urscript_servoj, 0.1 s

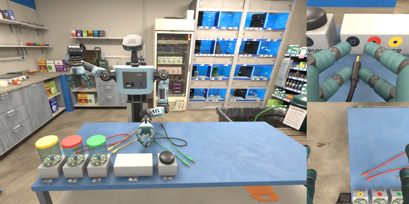R joints 8 110 21 118 -58 104 125, 337 -346 1165, 0 0 -100, 0 100 0, 112, tips 19 -66 131, 19 66 131, -19 66 131, -19 -66 131. L joints 15 3 -28 96 -30 -46 130, 637 89 927, 95 -1 -32, -1 -100 0, 15, tips 19 15 131, 19 -16 131, -19 -14 130, -19 8 128. Torso joints 703. Base. Camera 1286 95 1411, -93 5 -35, 5 100 1
servoj([0.1430, 1.9141, 0.3630, 2.0645, -1.0109, 1.8225, 2.1778]) # right
rq_move(0) # right
set_thumb([0.019, -0.066, 0.131]) # right
set_index([0.019, 0.066, 0.131]) # right
set_middle([-0.019, 0.066, 0.131]) # right
set_ring([-0.019, -0.066, 0.131]) # right
servoj([0.2592, 0.0478, -0.4908, 1.6740, -0.5275, -0.8027, 2.2703]) # left
rq_move(221) # left
set_thumb([0.019, 0.015, 0.131]) # left
set_index([0.019, -0.016, 0.131]) # left
set_middle([-0.019, -0.014, 0.130]) # left
set_ring([-0.019, 0.008, 0.128]) # left
set_torso([0.703])
set_base([0.000, 0.000, 0.0000])

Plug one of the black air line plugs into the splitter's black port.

servoj([0.2595, 0.0520, -0.4879, 1.6735, -0.5223, -0.8008, 2.2686]) # left
set_thumb([0.019, 0.016, 0.131]) # left
set_index([0.019, -0.017, 0.131]) # left
set_middle([-0.025, -0.001, 0.124]) # left
set_ring([-0.017, -0.004, 0.122]) # left
set_base([0.000, 0.000, -0.0001])
